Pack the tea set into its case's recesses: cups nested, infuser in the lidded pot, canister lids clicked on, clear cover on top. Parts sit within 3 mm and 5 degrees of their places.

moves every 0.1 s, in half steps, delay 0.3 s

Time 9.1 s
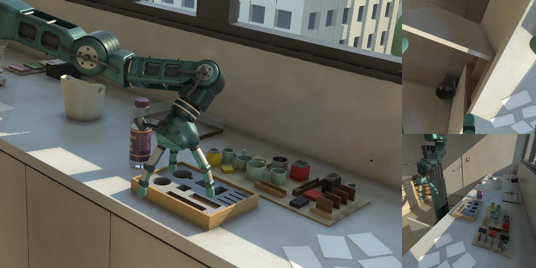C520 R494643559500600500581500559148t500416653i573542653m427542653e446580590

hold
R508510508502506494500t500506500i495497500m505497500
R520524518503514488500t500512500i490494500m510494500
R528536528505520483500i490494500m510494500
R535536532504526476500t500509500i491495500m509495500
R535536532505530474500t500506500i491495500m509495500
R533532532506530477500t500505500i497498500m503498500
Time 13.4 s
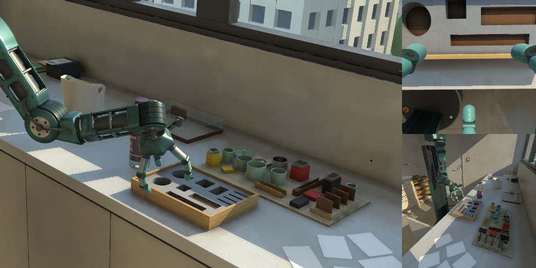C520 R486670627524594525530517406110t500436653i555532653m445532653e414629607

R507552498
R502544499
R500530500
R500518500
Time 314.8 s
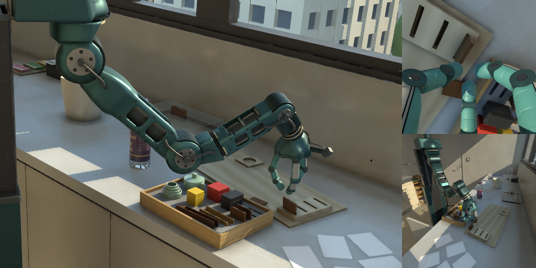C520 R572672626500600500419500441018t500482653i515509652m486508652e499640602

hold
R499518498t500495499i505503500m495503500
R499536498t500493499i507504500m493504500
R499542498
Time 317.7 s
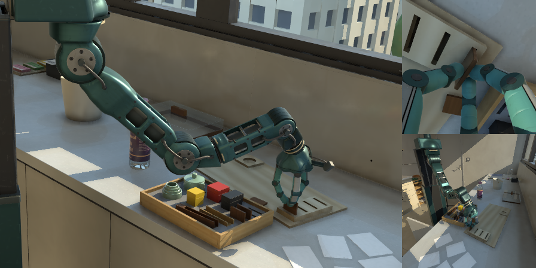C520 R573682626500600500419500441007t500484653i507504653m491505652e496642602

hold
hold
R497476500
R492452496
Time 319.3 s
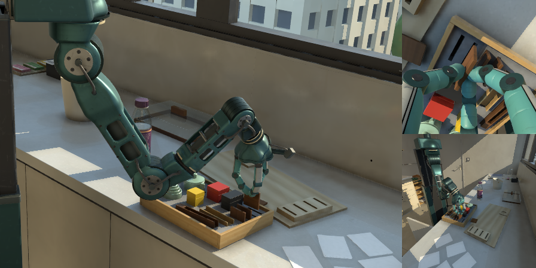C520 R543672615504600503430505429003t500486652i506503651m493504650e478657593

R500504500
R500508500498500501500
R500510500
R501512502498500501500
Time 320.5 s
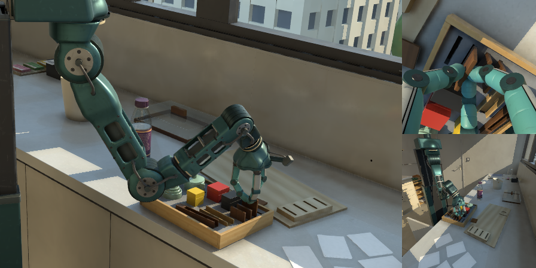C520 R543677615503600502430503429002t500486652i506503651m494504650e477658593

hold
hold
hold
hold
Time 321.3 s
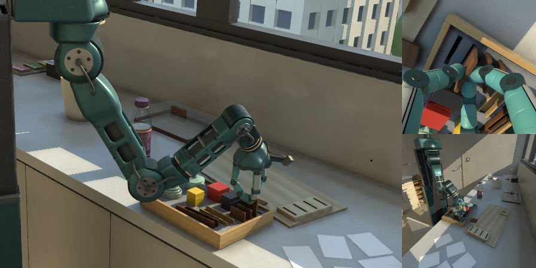C520 R543676615502600502430503429002t500486652i506503651m494504650e477658593

hold
hold
R502502499499498496500
R504504499498498488500
R504508499497498484500
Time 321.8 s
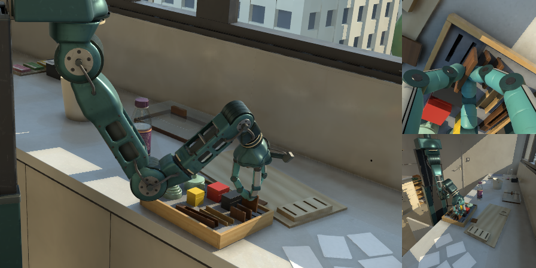C520 R543674615502600502430503429002t500486652i506503652m494504650e478657593

R503510500498498488500
R500512500
R500512500
R502512499
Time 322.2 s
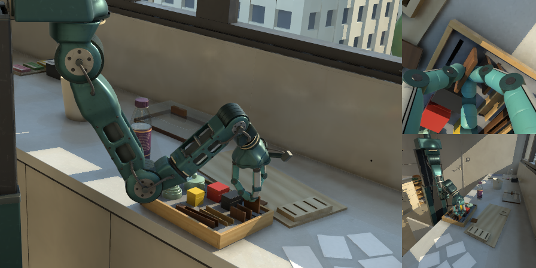C520 R544675614511599501431508428002t500486652i506503652m494504650e474659593

R502512499
R500512500
R500500500
R500498500i492494495
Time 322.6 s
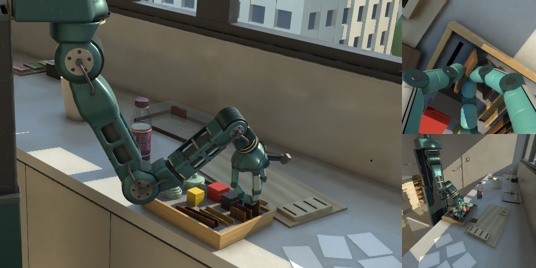C520 R545678614511599501431508428002t500486652i506503652m494504650e473660593

R501500502500500500500
hold
hold
hold
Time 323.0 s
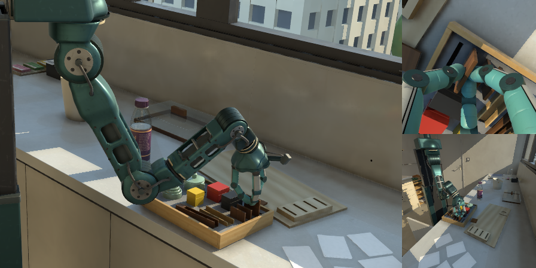C520 R545677614511599501431508428002t500486652i506503652m494504650e473660593

hold
R500504500
R500508500
R500512500i492494495
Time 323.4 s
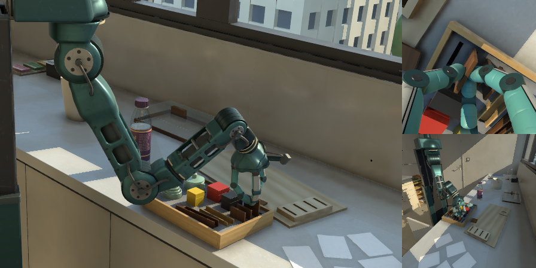C520 R544677615511599501431508428002t500486652i506503652m494504650e473660593

R500518500i492494495
R500522500i492494495
R502518499i492494495
R500514500i493494495
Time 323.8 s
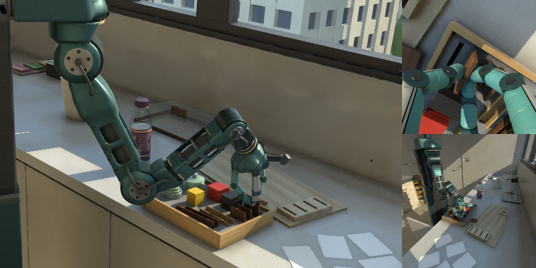C520 R544679614511599501431509428002t500486652i506503652m494504650e472660593

R500510500i493494496
Ri493494496
R500502500i493494496
Ri492494495
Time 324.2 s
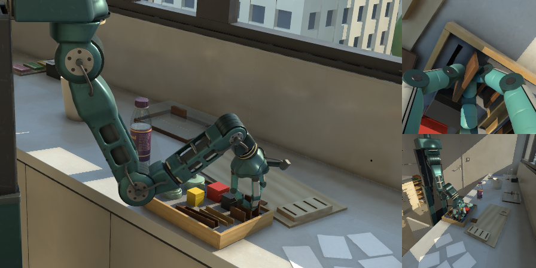C520 R544682615511599501431508428002t500486652i506503652m494504650e471661593

R500500500i492494495
R500478500i492494495
R500448500i492494495
R502448499i492494495
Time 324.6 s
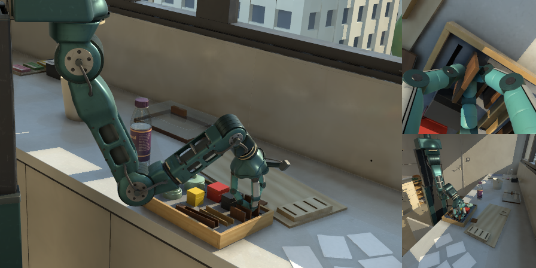C520 R544682614511599501431508428002t500486652i506504652m494503650e471661593

R500472500i492494495
Ri492494495m511494493
Ri492494495
Ri492494495
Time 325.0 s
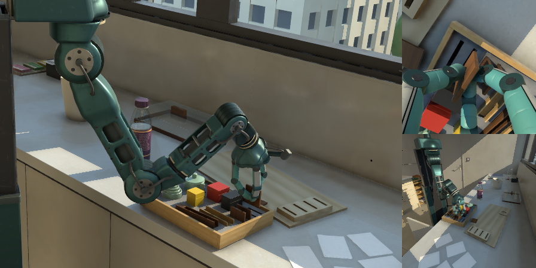C520 R544674614511599501431508428003t500486652i506504652m494504650e475659593

Ri492494495
Ri492494495
Ri492494495
Ri492494495
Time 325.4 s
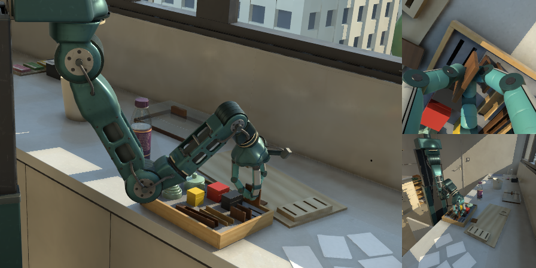C520 R544673614511599501431508428003t500486652i506504652m494503650e475659593

Ri492494495
R501504502497496497500i492494495
R503508503495494494500i492494495
R503512503495494494500i492494495
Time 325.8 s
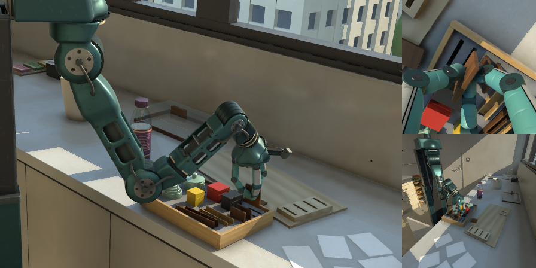C520 R544673614511599501431508428003t500486652i506504652m494504650e475659593

R500512500i492494495
R500512500i492494495m512494493
R500512500i492494495
R500512500i492494495
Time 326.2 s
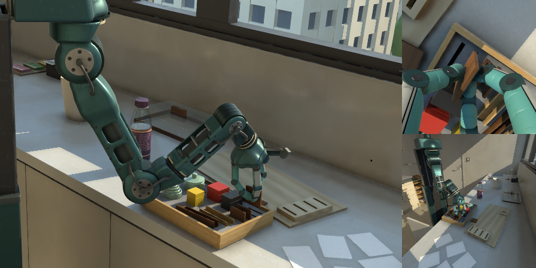C520 R545676615515599498434508425003t500486652i506504652m494504650e473660593

R500512500i492494495
R500512500i492494495m512493492
R500512500i492494495
R500512500i492494495
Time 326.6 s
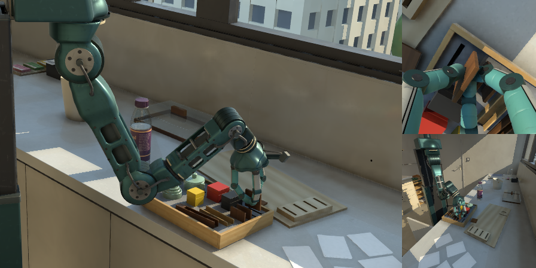C520 R545678615515599499434509425002t500486652i506504652m494503650e472660593

R500512500i492494495
R500510500i492494495
Ri492494495
Ri492494495
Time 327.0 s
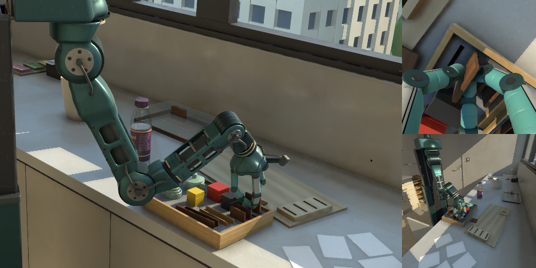C520 R545680615514599499434508425002t500486652i506504652m494503650e471661593

Ri492494495
Ri492494495
Ri492494495
R500496500i492494495
R500492500501502502500i492494495
R501494504501506504500i492494495m513493491
R504498507501508507500i492494495
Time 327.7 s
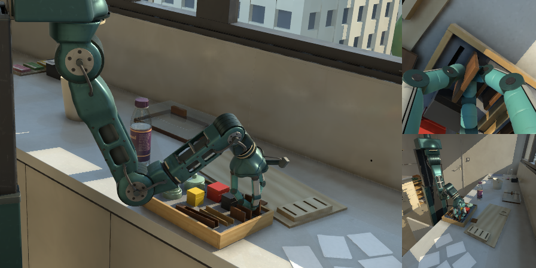C520 R545681615515599499434509425002t500486652i506504652m494503650e470661593

R505500509501508507500t500511495i488493491m512493492
R504502507502508506500
R501504504
R498506501501502502500t500512494i488493492m510494494
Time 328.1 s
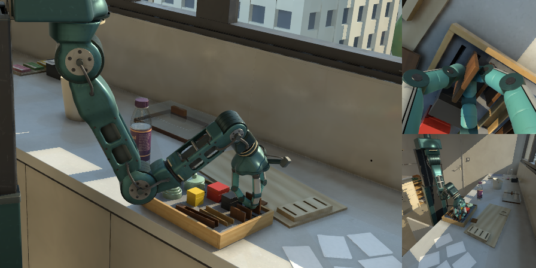C520 R545680616511599499431507428002t500486652i506504652m494503650e472660594

hold
R500502500
hold
hold
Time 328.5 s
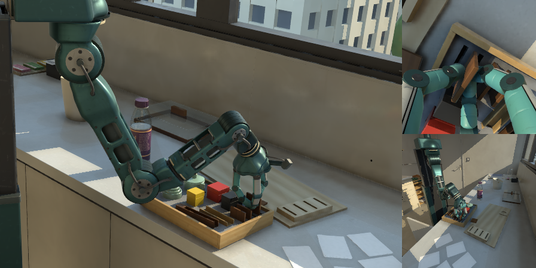C520 R545681617509600499429506430002t500486652i506503651m494503650e473660594

Rt500508496i492495495m507496496
Rt500502499i498499499m502499499
R500500500t500499500i501500500m499500500
Rt500499500i501501500m499501500
Rt500498500i502501500m498501500
Rt500498500m498501500
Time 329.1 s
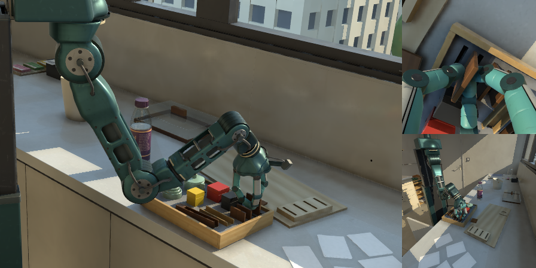C520 R545681617509600500429506430005t500484653i507504652m493504651e473660594

Rt500497500i502501500m497502500
Rm498501500
Rt500500499i505503500m496502501
Rt500502499i505503500m496502501
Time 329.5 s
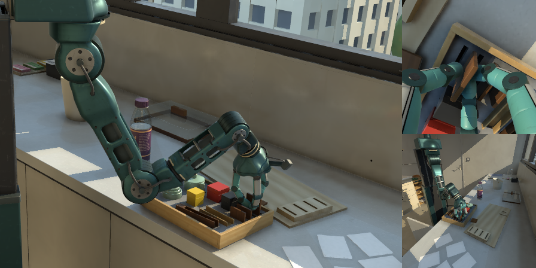C520 R545681617509600500429506430009t500482653i509505652m491505651e473660594

Rt500502500m496502501
Rm497502501
hold
hold
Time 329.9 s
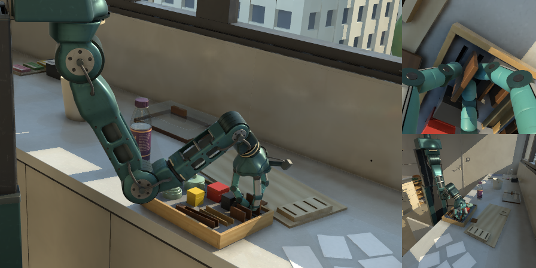C520 R545681617509600500429506430015t500482652i513507652m488507652e473660594

R500494500500500503500
R500486500499500506500
R502482499501500507500i501500500
R502484499500498510500
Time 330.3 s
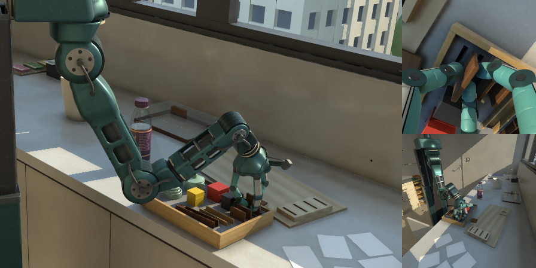C520 R545681617508600499429505430017t500483653i514508652m486508652e473659594

R500482500500498510500
R500484500501500507500
R500490500
hold
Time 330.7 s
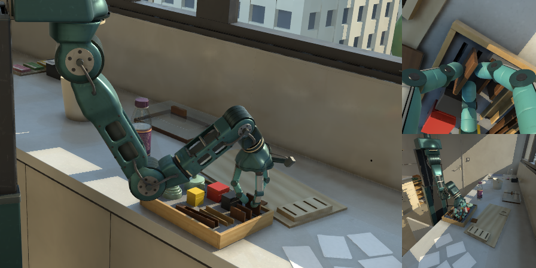C520 R545677616502600500429501430018t500483653i515509652m486508652e478657595

hold
Rt500503500i498499500m502499500
Rt500505500i496498500m504498500
Rt500505500
